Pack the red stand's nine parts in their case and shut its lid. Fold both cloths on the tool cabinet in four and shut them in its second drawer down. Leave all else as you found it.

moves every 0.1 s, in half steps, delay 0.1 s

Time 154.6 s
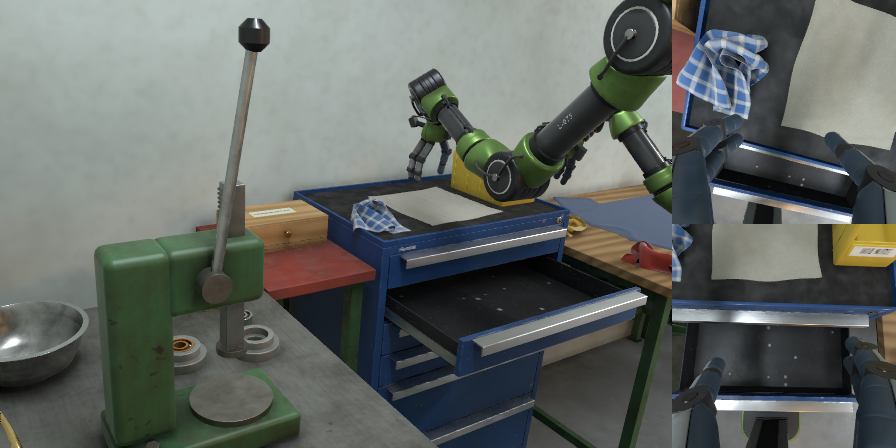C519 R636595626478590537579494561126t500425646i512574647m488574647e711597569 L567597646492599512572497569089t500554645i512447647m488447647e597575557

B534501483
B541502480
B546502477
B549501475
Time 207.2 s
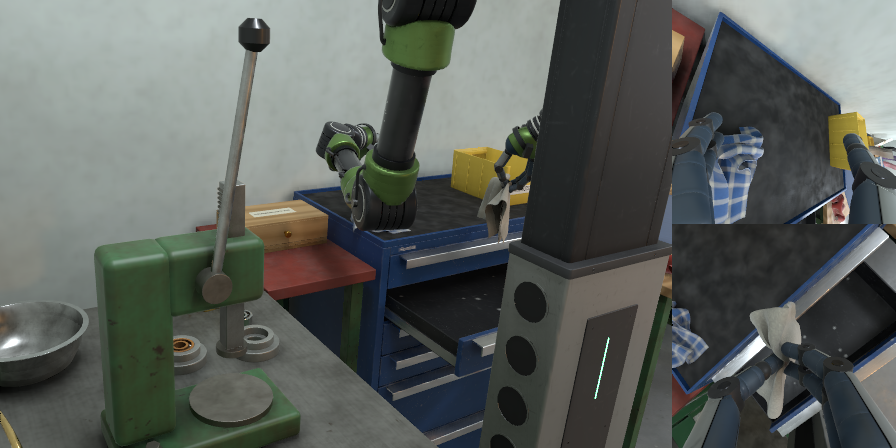C519 R613596621489594533599514493000t500491646i512506647m488505647e625581523 L526595652518561577564433538126t500575645i512426646m488426647e528582519

hold
hold
hold
hold
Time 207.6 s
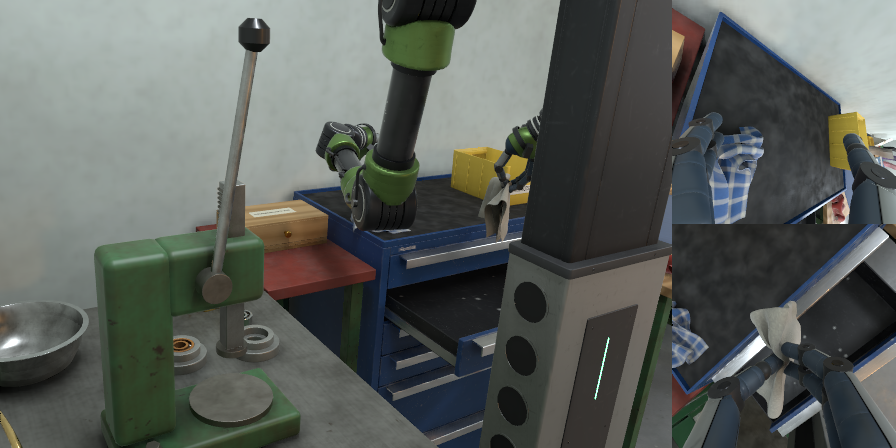C519 R613596621489594533599514493000t500491646i512506647m488505647e625581523 L526595652518561577564433538126t500575645i512426646m488426647e528582519

hold
hold
hold
hold
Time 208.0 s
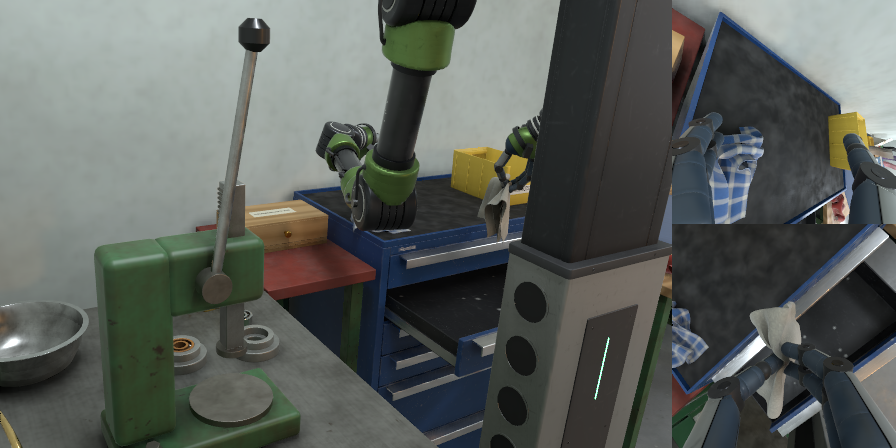C519 R613596621489594533599514493000t500491646i512506647m488505647e625581523 L526595652518561577564433538126t500575645i512426646m488426647e528582519

hold
hold
B495494500
B486483500
B477472501
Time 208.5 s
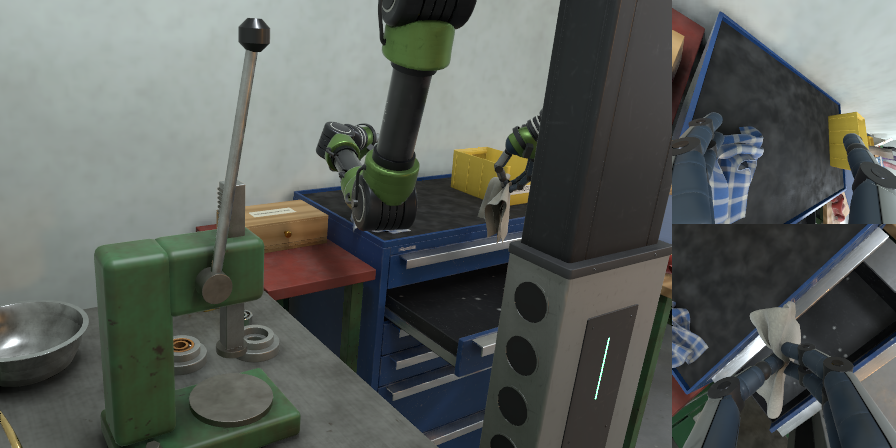C519 R614596621490594533599513493000t500491646i512506647m488505647e626581523 L527595652518561577564433538126t500575645i512426646m488426647e529582519

B472466501
B472467501
B477474501
B488486501
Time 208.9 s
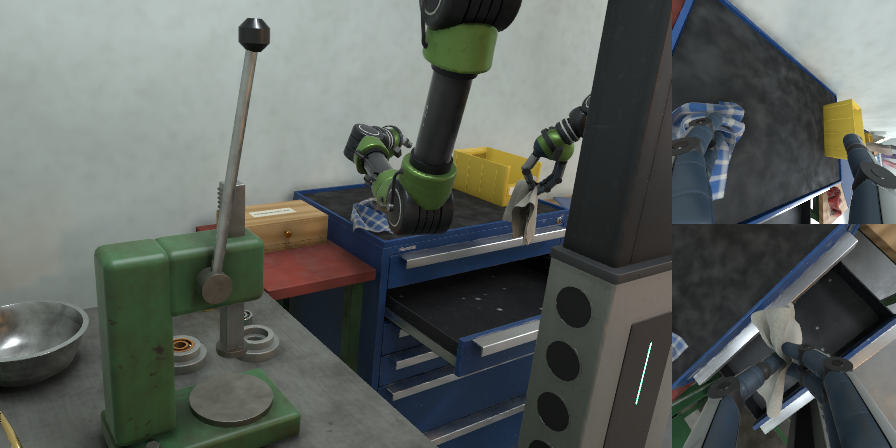C519 R632596618489594533599514494000t500491646i512506647m488505647e642581520 L545595649517561577564433538126t500575645i512426646m488426647e546582516

hold
hold
hold
hold
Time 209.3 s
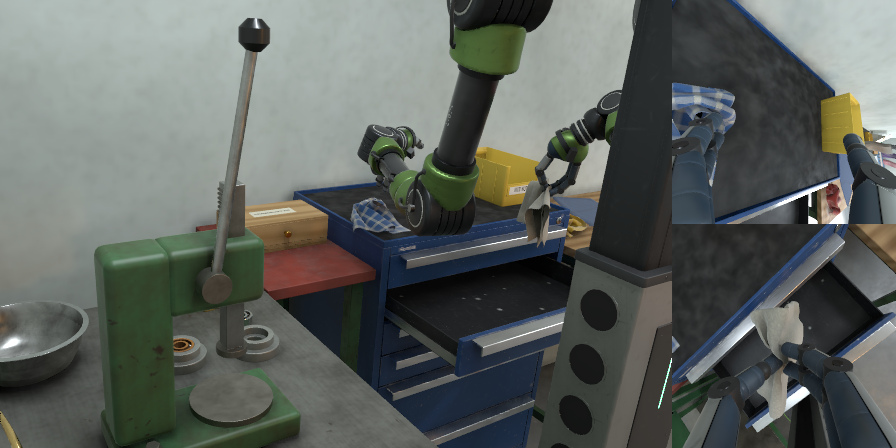C519 R636596617489594533599514494000t500491646i512506647m488505647e648581519 L548595648517561577564433539126t500575645i512426646m488426647e550582515

hold
hold
hold
hold
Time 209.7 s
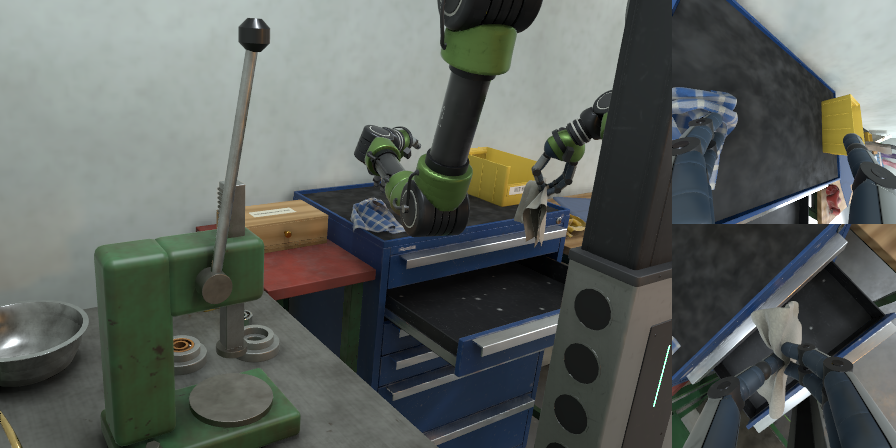C519 R636596617489594533599514494000t500491646i512506647m488505647e647581519 L549595648517561577564433539126t500575645i512426646m488426647e550582515

hold
hold
hold
hold
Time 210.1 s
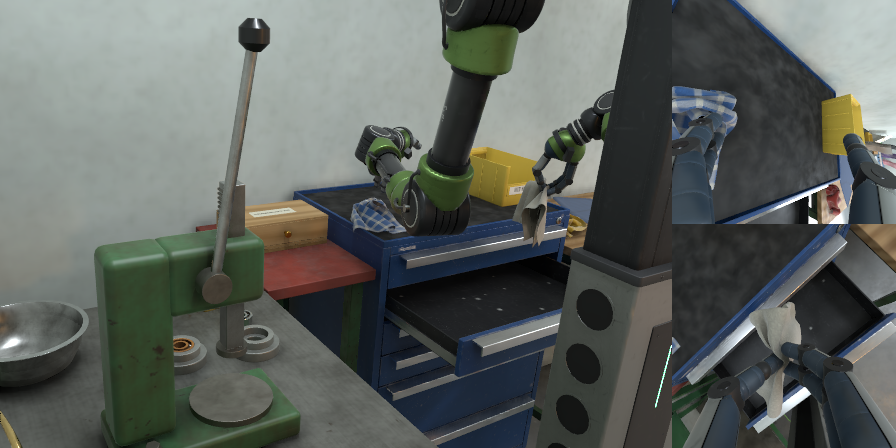C519 R635596617489594533599513494000t500491646i512506647m488505647e647581520 L548595648517561577564433539126t500575645i512426646m488426647e550582516

hold
hold
hold
hold
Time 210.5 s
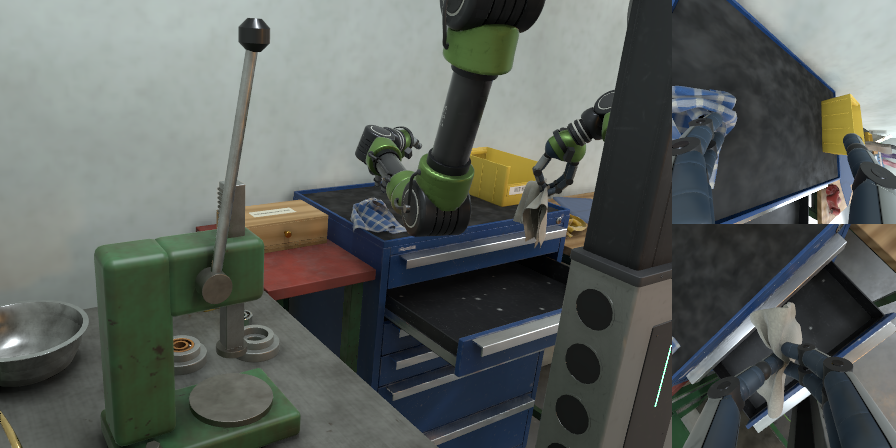C519 R636596617489594533599514494000t500491646i512506647m488505647e647581520 L549595648517561577564433539126t500575645i512426646m488426647e550582515

hold
hold
hold
hold
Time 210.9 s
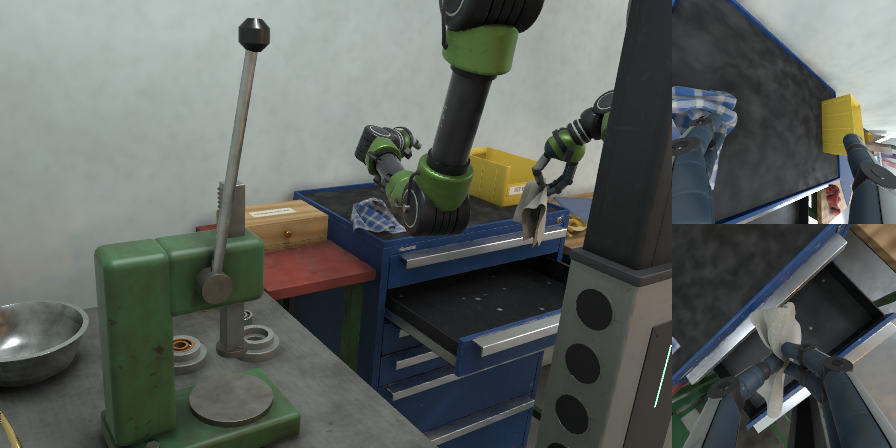C519 R636596617489594533599513494000t500491646i512506647m488505647e647581520 L548595648517561577564433539126t500575645i512426646m488426647e550582515

hold
hold
R499508499499494499500
R497518497497488497500
R494532495496480496500
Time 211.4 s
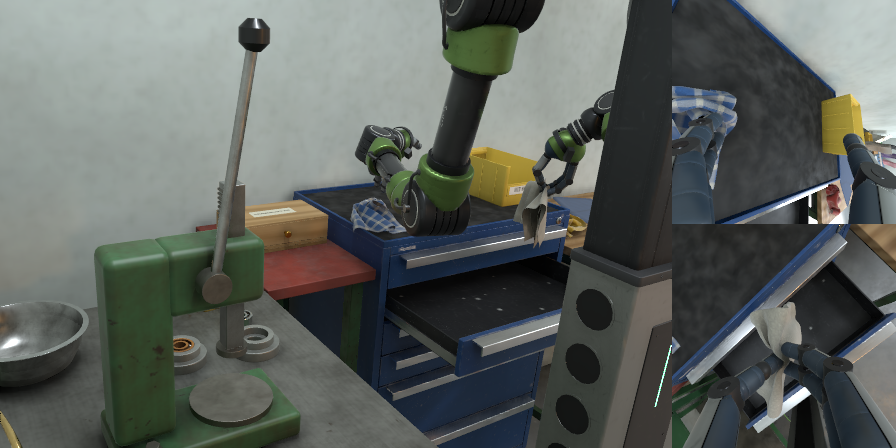C519 R636596617489594532599513494000t500491646i512506647m488505647e647581520 L548595648517561577564433539126t500575645i512426646m488426647e550582515

R494542492495474493500
R493548490494470492500
R493552490493468490500
R491558492493466490500
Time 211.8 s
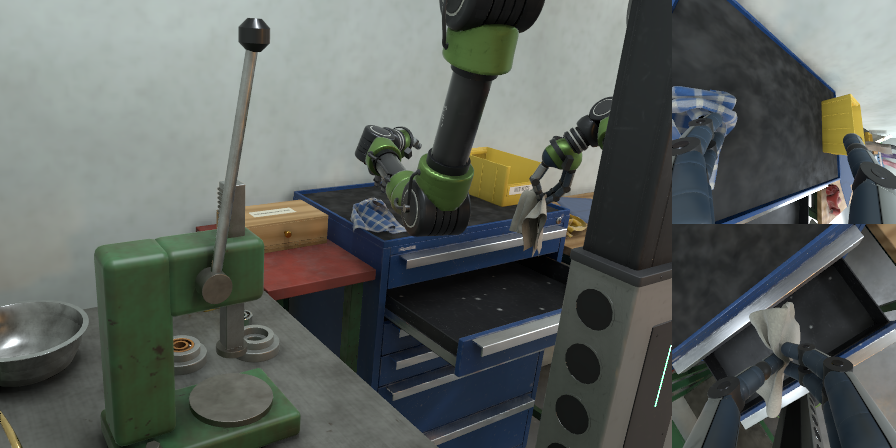C519 R635602616488595529599510507000t500491646i512506647m488505647e648581521 L548595648517561577564433539126t500575645i512426646m488426647e550582515

R491562492491466492500
R490564490491466492500
R490564490493468493500
R490566490494470492500
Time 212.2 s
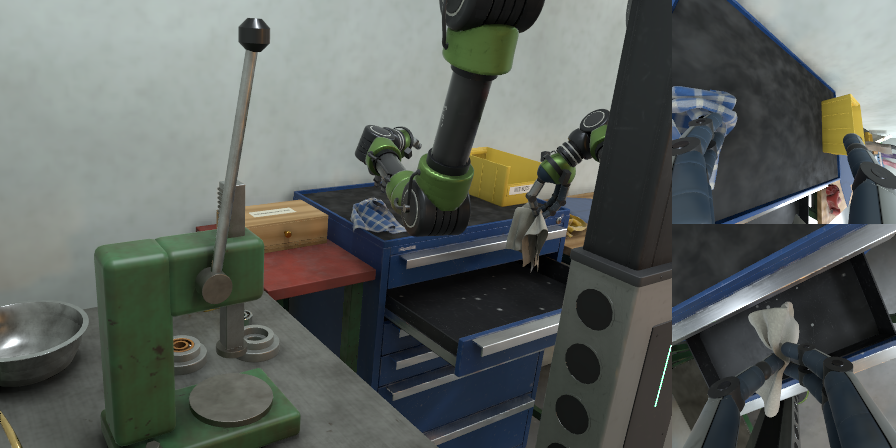C519 R633612615488597522597506524000t500492646i512506647m488505647e650582524 L548595648517561577564433539126t500575645i512426646m488426647e550582515

R491566492495474493500
R491568492497476494500
R491570492497478494500
R491576492500480494500
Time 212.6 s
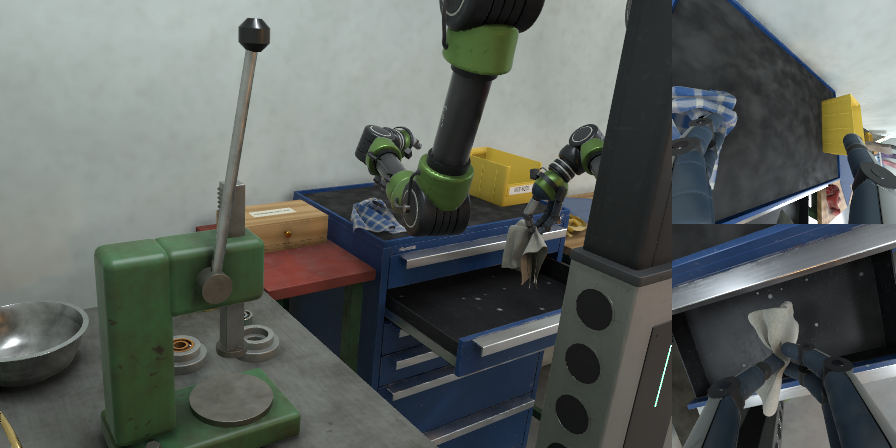C519 R631623614489598517592503539000t500492646i512506647m488505647e651583526 L548595648517561577564433539126t500575645i512426646m488426647e550582515

R491578492500480494500
R493570493500484494500
R494556495500488497500
R496534496500492497500
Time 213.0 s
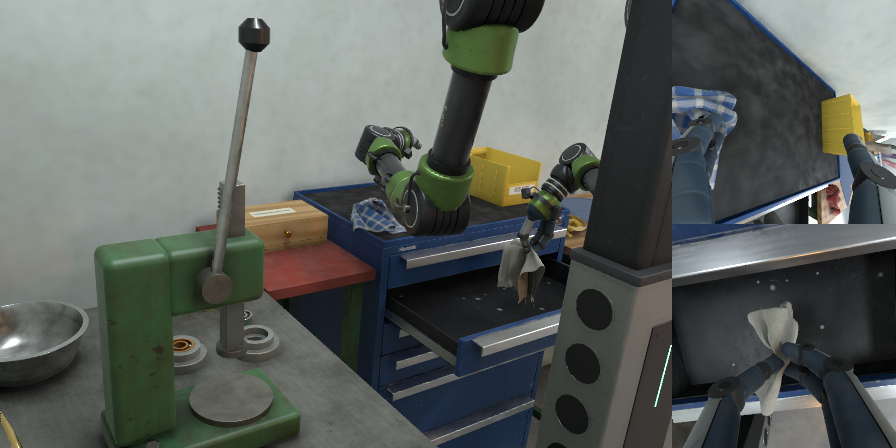C519 R630635613491598515587501549000t500492646i512506647m488505647e652583527 L548595648517561577564433539126t500575645i512426646m488426647e550582515

hold
R500506497500498500500
hold
hold
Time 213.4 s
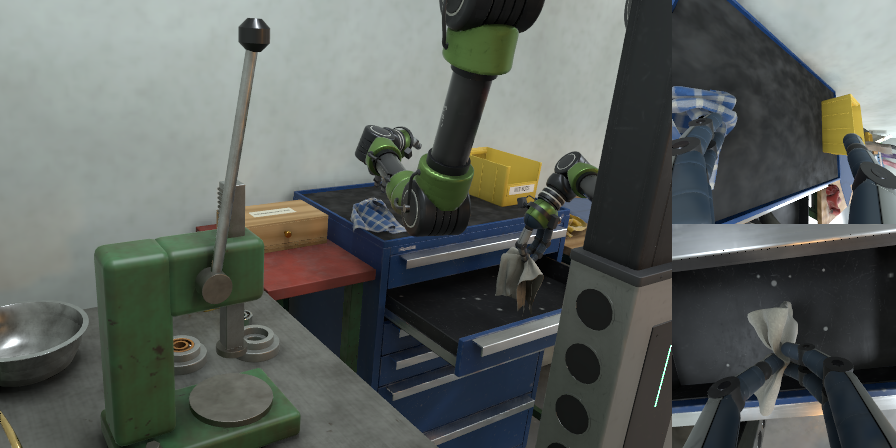C519 R629640613491598515586500552000t500492646i512506647m488505647e652583527 L548595648517561577564433539126t500575645i512426646m488426647e550582515

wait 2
R500498497
R503502500
R507510504499500501500
R516522509497500506500
R523534516496500507500
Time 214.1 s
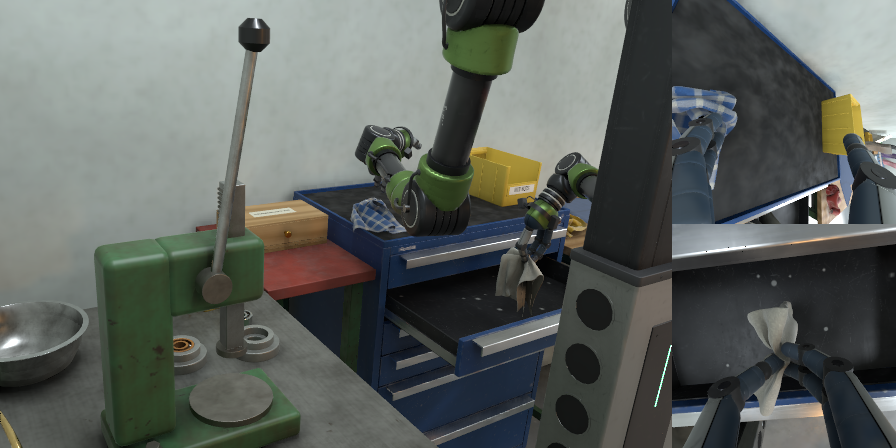C519 R630640613491598515586500552000t500492646i512506647m488505647e652583528 L548595648517561577564433539126t500575645i512426646m488426647e550582515

R528542520495500509500
R531544523493500510500
R533546523493500510500
R536546526492500509500
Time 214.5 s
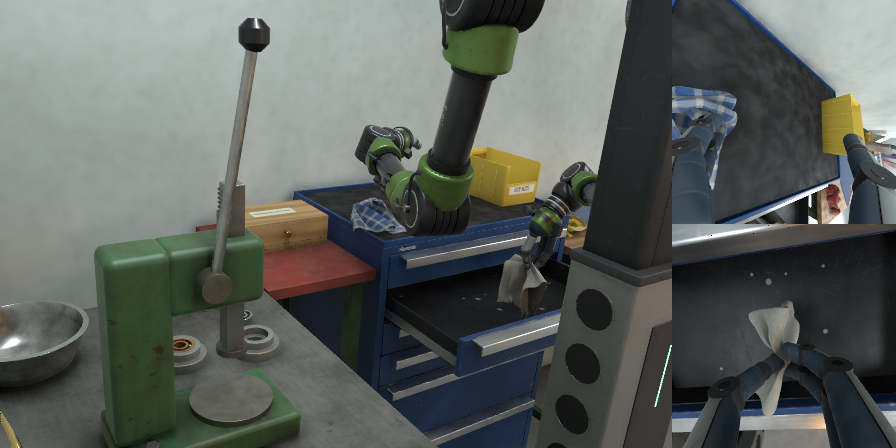C519 R634647616486598512586506551000t500492646i512506647m488505647e651584533 L548595648517561577564433539126t500575645i512426646m488426647e550582515

R539546525492500509500
R541546527490500507500
R542546528490500507500
R545546528490498507500
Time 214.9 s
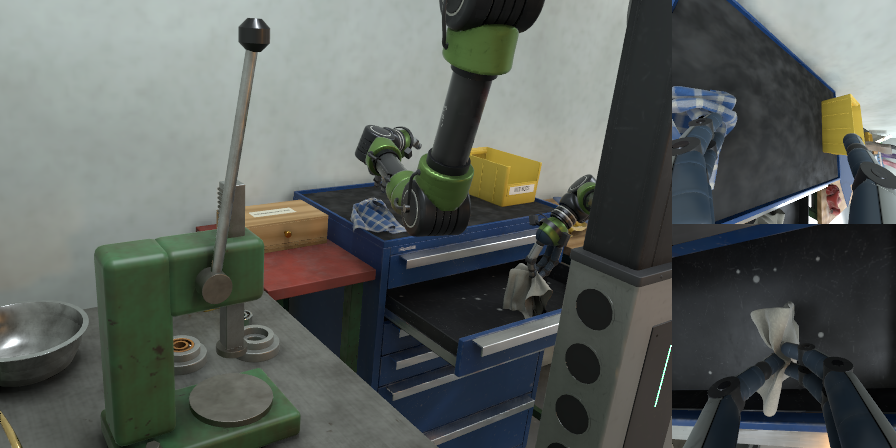C519 R639654621480598507585513551000t500492646i512506647m488505647e651585542 L548595648517561577564433539126t500575645i512426646m488426647e550582515

R545546528490498507500
R545544528490498507500
R542544528489500506500
R544542529489500506500
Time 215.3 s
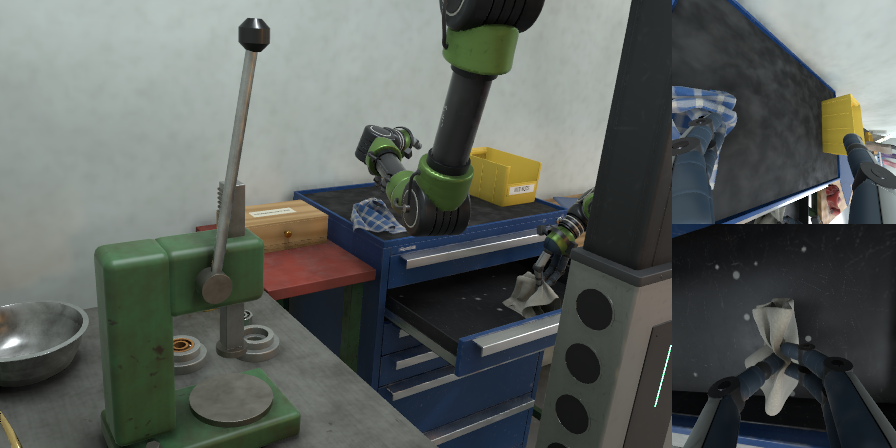C519 R646662625476597502584520551000t500492646i512505647m488505646e653585554 L548595648517561577564433539126t500575645i512426646m488426647e550582515

R545540528490498505500
R545538528490498505500
R543538527490498505500
R543538527489498506500
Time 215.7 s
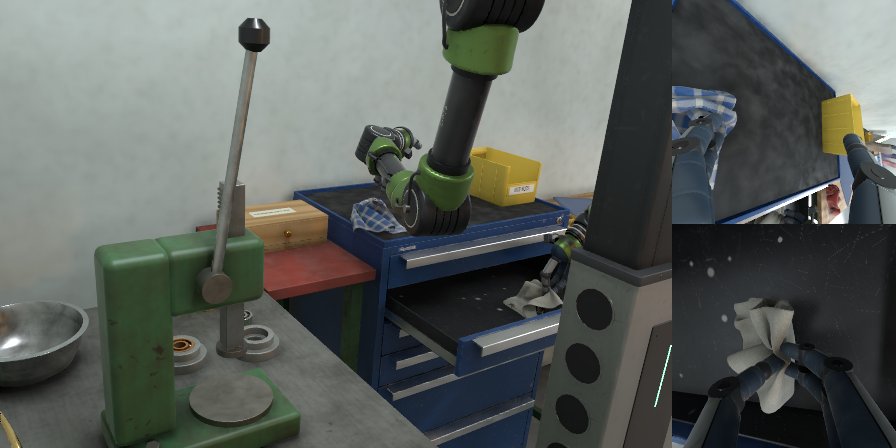C519 R653669630473596496583526550000t500492646i512505647m488504646e658583567 L548595648517561577564433539126t500575645i512426646m488426647e550582515

R542536525492498506500
R536528520493500505500
R526518513494500503500
hold
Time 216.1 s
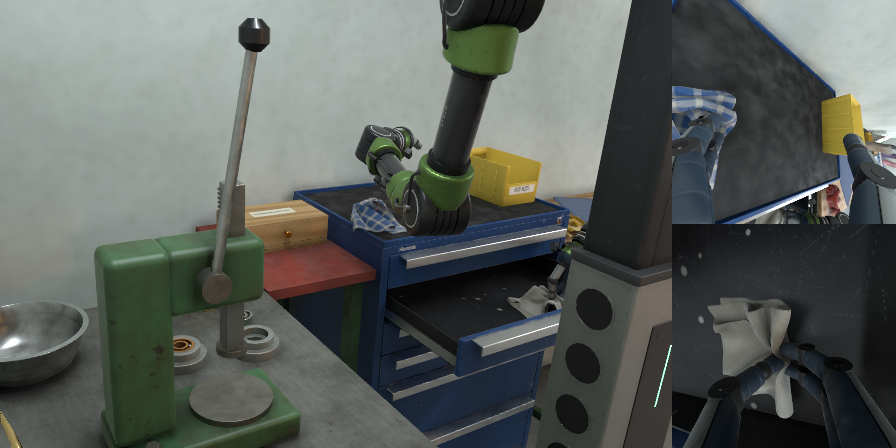C519 R660675634469595491581531549000t500492646i512505647m488504646e666578583 L548595648517561577564433539126t500575645i512426646m488426647e550582515

R507502501
hold
hold
hold
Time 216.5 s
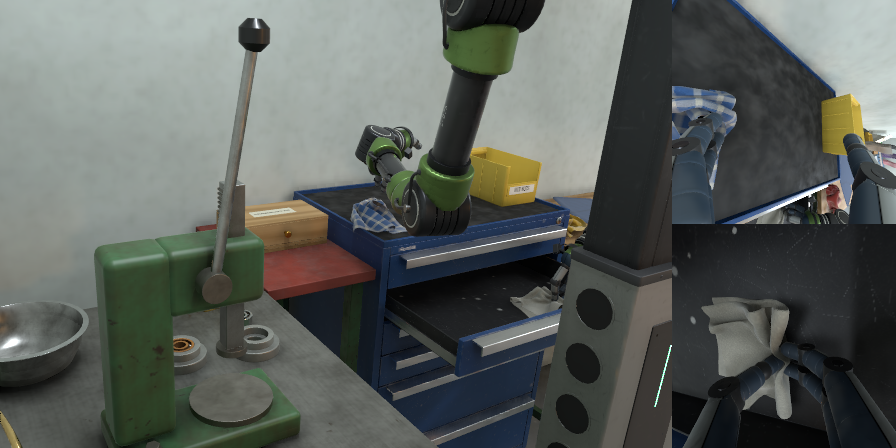C519 R662676635468594489581533548000t500492646i512505647m488504646e668575588 L548595648517561577564433539126t500575645i512426646m488426647e550582515

hold
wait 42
Rt500524485i500482490m500483490
Rt500511493i500494495m500495495
Rt500492499i500511500m500512500
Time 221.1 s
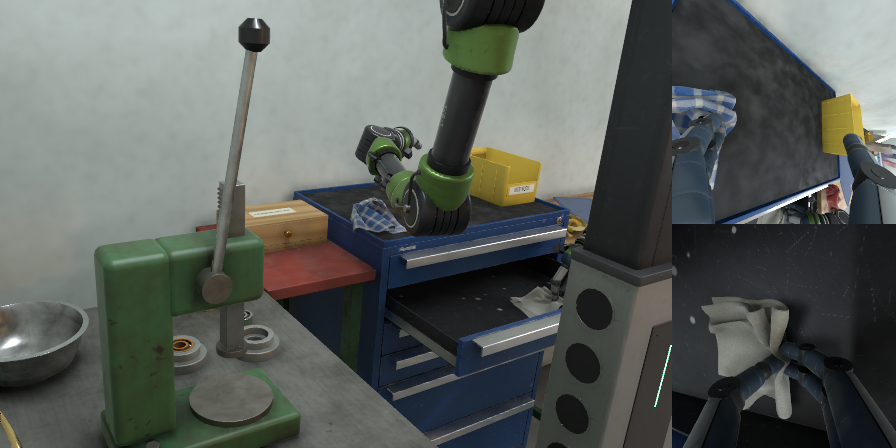C519 R662677635469594489581533548000t500492645i512505647m488505646e668575588 L548595648517561577564433539126t500575645i512426646m488426647e550582515

Rt500484500i500517500m500518500
Rt500482501i500518501m500519501
Rt500488501i500512501m500512501
Rt500496500i500504500m500504500
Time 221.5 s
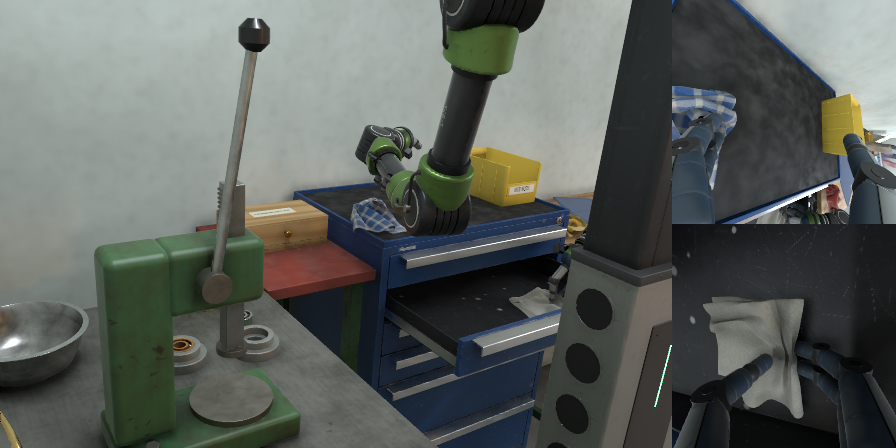C519 R662677635469594489581533548028t500477645i512521647m488522646e668575588 L548595648517561577564433539126t500575645i512426646m488426647e550582515

hold
Rt500501500m500499500
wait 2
R507492504503498497500
R513484509505498494500
R513466509511500488500
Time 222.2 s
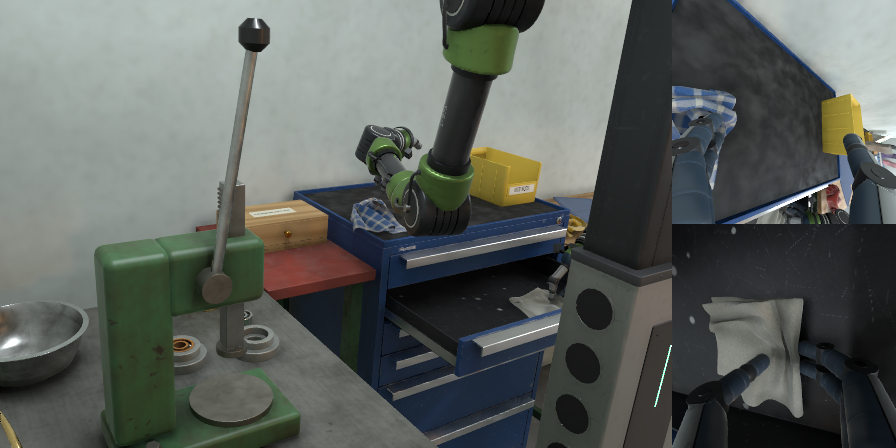C519 R663676636469595489581532549030t500476645i512523646m488523646e668575588 L548595648517561577564433539126t500575645i512426646m488426647e550582515

R506448505516502485500
R496432496521502484500
R487420491523502484500
R478416485525502485500
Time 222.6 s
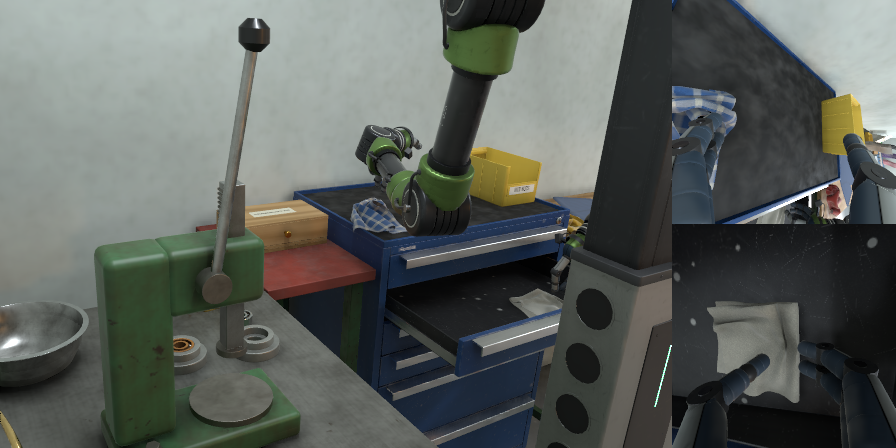C519 R664669637477597498583521551030t500476645i512523646m488523646e663580577 L548595648517561577564433539126t500575645i512426646m488426647e550582515

R470416483524502486500
R462420479521500486500
R458422478519500488500
R458422478517500488500
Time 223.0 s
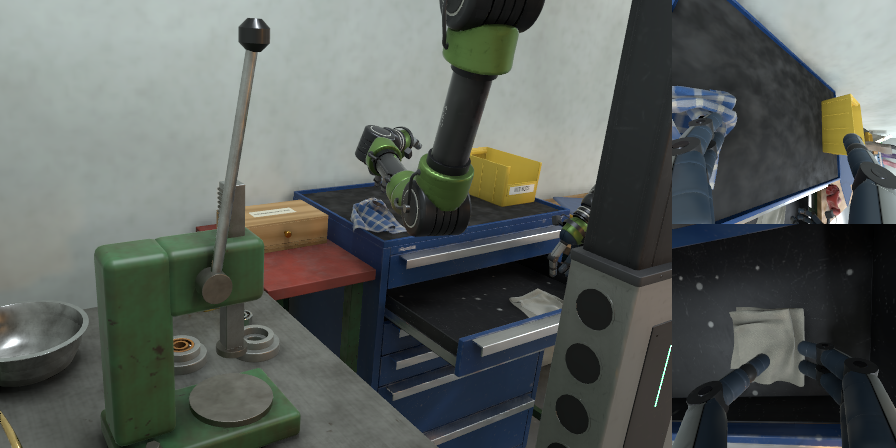C519 R660656635485598510585508552030t500476645i512523646m488523646e656584560 L548595648517561577564433539126t500575645i512426646m488426647e550582515

R458422478518500489500
R457424476518500489500
R458424475518500489500
R462432479514500491500
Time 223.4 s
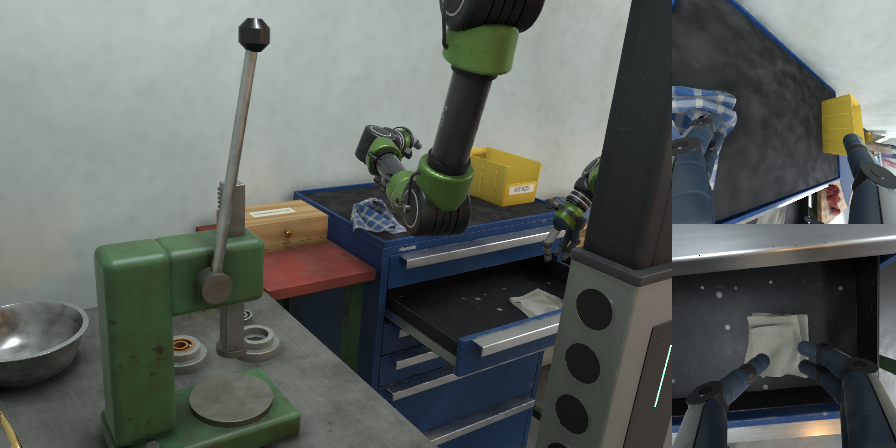C519 R653644632492598520585497552030t500476645i512523646m488523646e652585548 L548595648517561577564433539126t500575645i512426646m488426647e550582515

R470444483512500492500
R478462488
hold
hold
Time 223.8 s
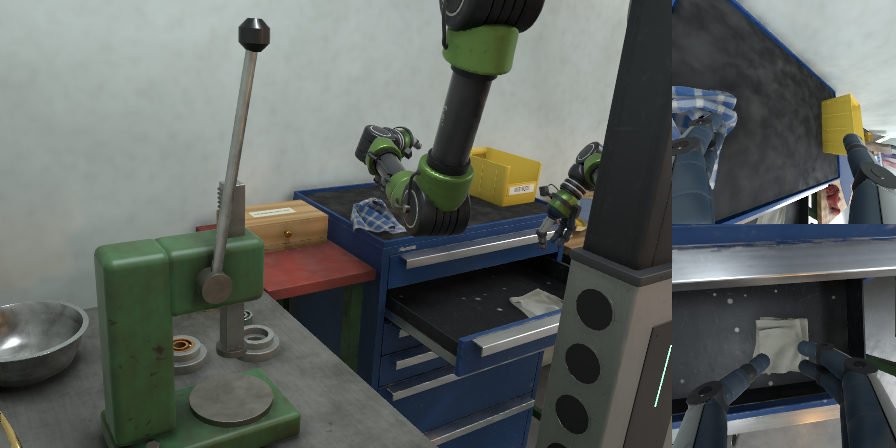C519 R648635630496597526585490552030t500476645i512523646m488523646e650585540 L548595648517561577564433539126t500575645i512426646m488426647e550582515

hold
hold
R490484499501500499500t500498500i500502500m500503500 L494496492497502503500t500498500i500503500m500502500
R476470499503500497500t500489500i500511500m500511500 L487496485493502505500t500490500i500511500m500510500
R456448503504500496500t500488500i500512500m500512500 L475494477488504508500t500488500i500513500m500512500
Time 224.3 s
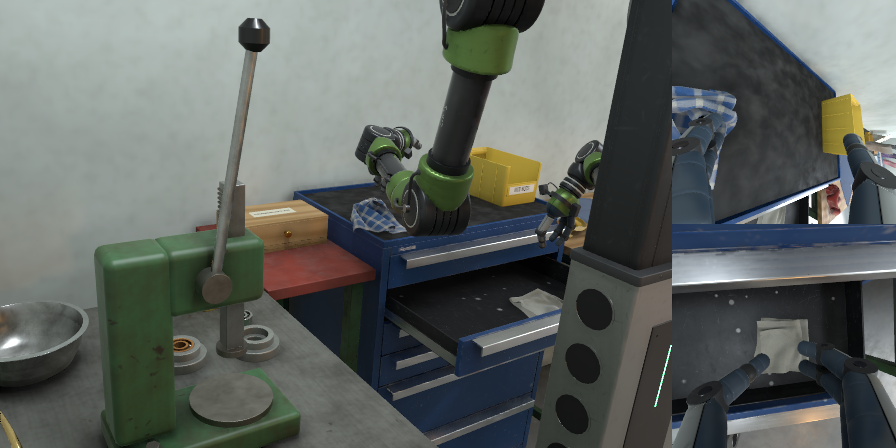C519 R648634630496597526585490552031t500475645i512523646m488523646e650585539 L548595648517562577564434539126t500575645i512427646m488427647e550582515

R441432505504500493500 L466494469483506509500t500488500i500512500m500511500
R431422507504500493500 L460492463481506512500t500489500i500512500m500511500
R422420507504500493500 L457492461478506512500t500489500i500512500m500511500
R417426507503500497500 L457492461476506514500t500489500i500512500m500511500
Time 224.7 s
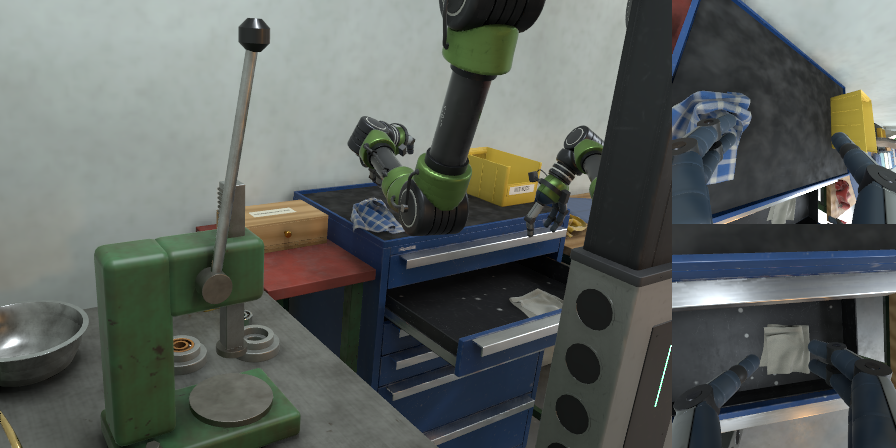C519 R640625631500596528584485551054t500464645i512535647m488535646e651585540 L544594644516568572568440542102t500560646i512442646m488441647e549582516

R411434510500500500500 L457492461476506514500t500489500i500512500m500511500
R406444511496500504500 L457492461476508514500t500489500i500512500m500511500
R400452511495500506500 L457492461476508514500t500489500i500511500m500511500
R396458512493500507500 L459492462479508514500t500490500i500505500m500510500
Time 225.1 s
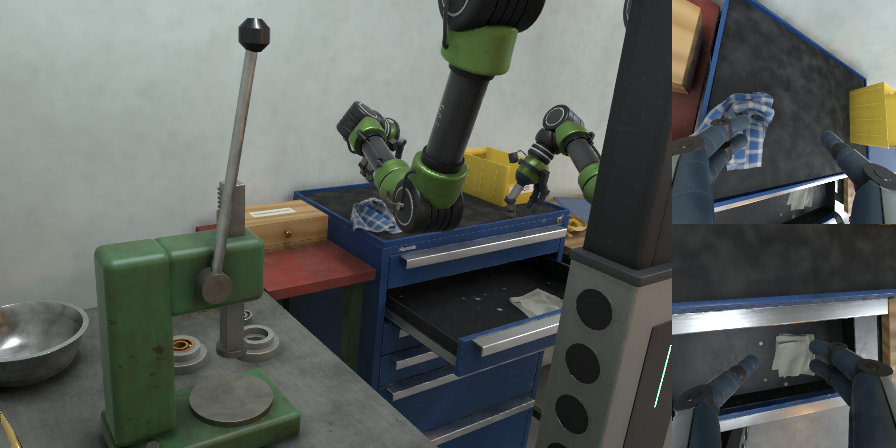C519 R626614633501596528584484551054t500464645i512535646m488535646e652585545 L537594638513577562574451546074t500547646i512457646m488454647e547581517

R394460514493500507500 L462494462479506514500t500495500i500504500m500505500
R394460514493500507500 L465496462478506512500t500499500i500501500m500500499
R394462511493500507500 L465496465476506511500t500495499i500505500m500503499
R393466510493500507500 L466498466475506509500t500498500i500502500m500502500
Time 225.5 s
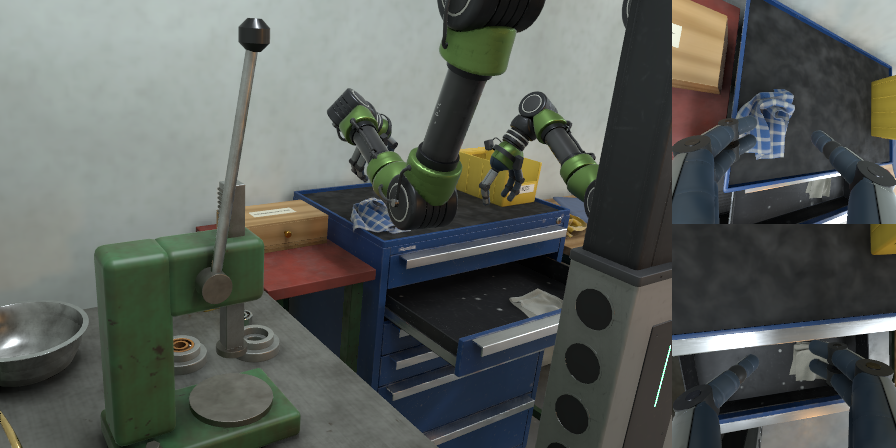C519 R609608636498597525585488552054t500464645i512535646m488535646e649585555 L530593632509585552579462548059t500539646i512463646m488462647e544580519

R393472510492500506500 L469500469473506508500t500495499i500503500m500504500
R390478507492500506500 L472502469473504508500t500501500i500499500m500501500
R390484504490500505500 L472502469475504507500t500501500
R388490503487500505500 L475504468475504507500i500499500
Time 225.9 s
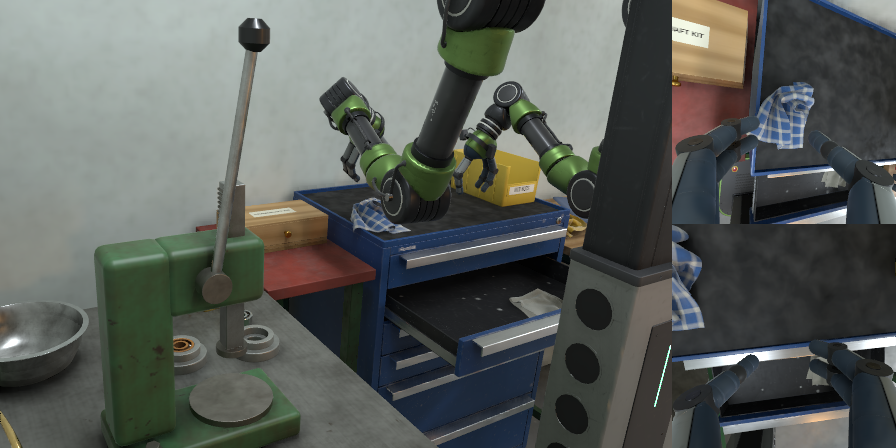C519 R592603638496598520585493552054t500464645i512535646m488535646e644583565 L525593627506592540582473550053t500535645i512465647m488465646e542578523

R390494501487500505500 L473504470475504507500
R405496499490500505500 L478504474478504507500
R425498499493500505500 L484504479482504505500
R455498499 L491500486
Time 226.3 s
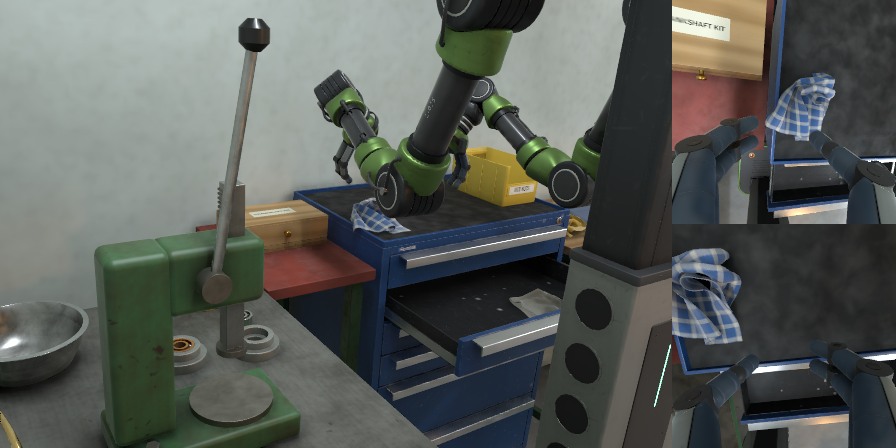C519 R574602638494599514585498552054t500464645i512535646m488535646e636581573 L520594622504596527584483551055t500537645i512465647m488464646e539577526

R477498498
L500500494497500500500
R499498499500500500500
hold
